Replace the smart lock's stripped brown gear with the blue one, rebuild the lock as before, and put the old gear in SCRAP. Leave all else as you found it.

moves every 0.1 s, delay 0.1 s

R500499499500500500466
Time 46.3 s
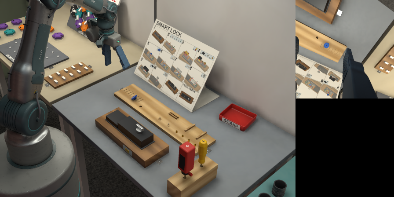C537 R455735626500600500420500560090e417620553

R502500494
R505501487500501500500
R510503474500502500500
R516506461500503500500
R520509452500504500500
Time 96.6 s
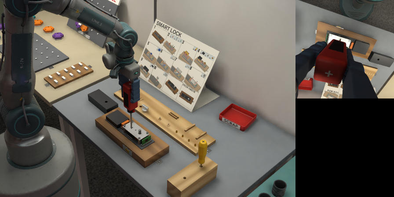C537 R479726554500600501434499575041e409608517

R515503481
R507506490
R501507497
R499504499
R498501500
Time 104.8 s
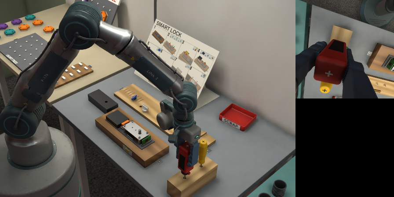C537 R526747496501600500434501575041e450624503

hold
R499498499501500500523
hold
hold
hold
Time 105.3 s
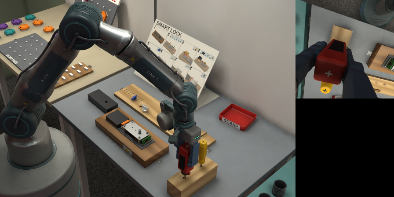C537 R526747495500600501434500575047e451625502

hold
hold
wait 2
R497493502
R496484504
R496469503
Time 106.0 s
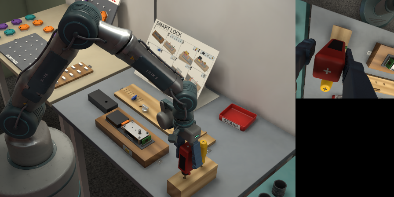C537 R526745496500600501434500575064e450624502

R497459501
R497457500500499500500
R495464504500496500500
R487477514500487501500
R477490525500478502500
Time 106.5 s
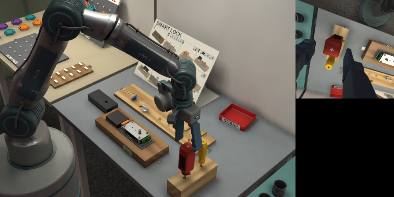C537 R524727498501600500430500572064e440618504

R469501534500472502500
R466509538500469502500
R465514538500468502500
R466517537501468502500
R467519537501468502500
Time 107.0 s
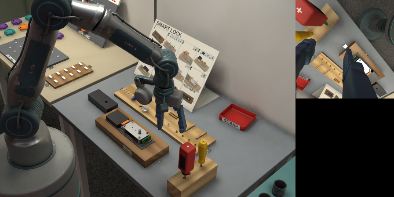C537 R508730517498600499403498525064e431614510

R467521536501469502500
R467524535500470502500
R468526534500471502500
R470527534501472502500
R471528533501473502500
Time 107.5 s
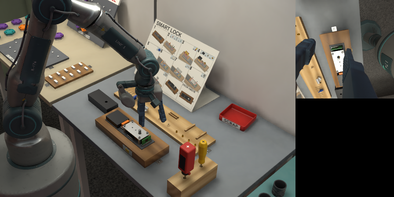C537 R492744536496600496405495470064e429613518

R472530530501474502500
R474529527501477502500
R481523520501484501500
R488516512501491501500
R495507505
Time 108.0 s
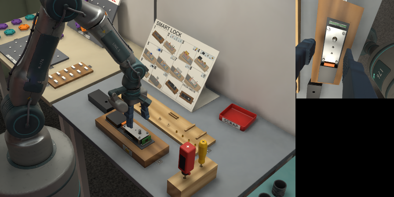C537 R480758550494600494424492435064e433617527

R498501501
hold
hold
R499507500
R499516500
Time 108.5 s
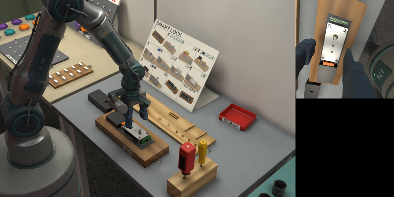C537 R479760550494600495425492434064e434617529

R499522500
R499523500
R500517500500499499500
R501509501
R500502501
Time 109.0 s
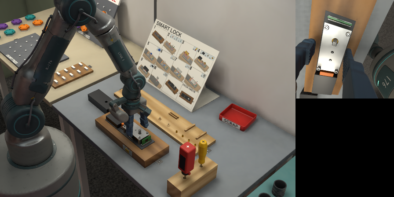C537 R480770551494600495426492434064e442623533

hold
hold
R499499500500500500460
R499499500500500500460
R499499500500500500460
R498499500500500500460
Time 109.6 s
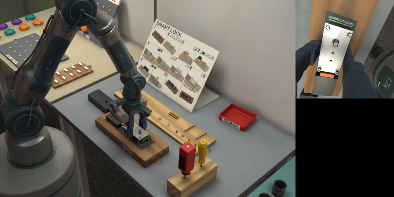C537 R480771551494600495426492434053e443623533

R498499500500500500490
R499499500500500500490
R499499500500500500490
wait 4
R499494499
R499491499
R499492500
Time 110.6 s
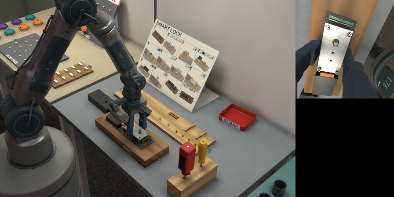C537 R480770551494600495426492434053e442623533

hold
hold
hold
R498489499
R500481500
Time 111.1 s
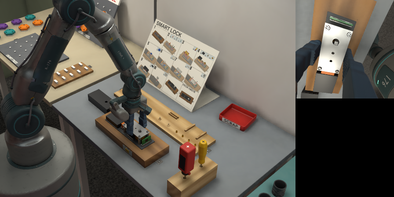C537 R480769551494600495426492434053e441622532

R508480501
R519486504
R535494507
R547501509
R553505510
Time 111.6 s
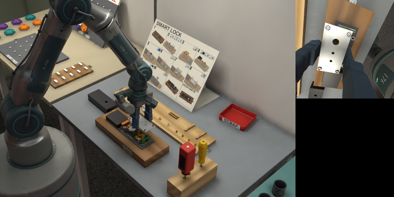C537 R488761553494600495426492434053e441621531

R554506510
R554506510
R554506510
R554506510
R553508510
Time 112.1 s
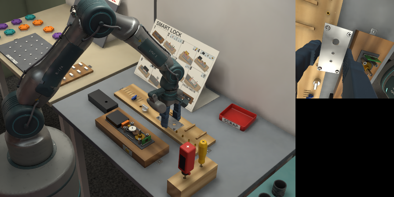C537 R518765558493600495426491434053e458635535

R548515509
R540523508
R525528505
R511529503
R502521501
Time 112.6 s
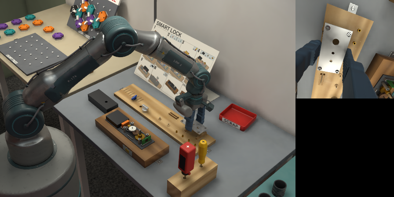C537 R541775562493600494426491434053e473654538

R499512500
hold
R498501499
hold
R498499500
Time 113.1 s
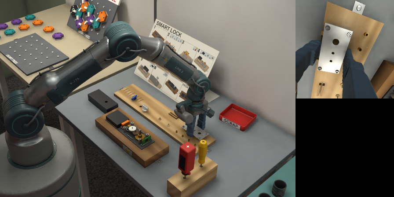C537 R542782563494600495426492434053e475658539

hold
R499499500500500500510
R499499500500500500508
hold
hold
hold
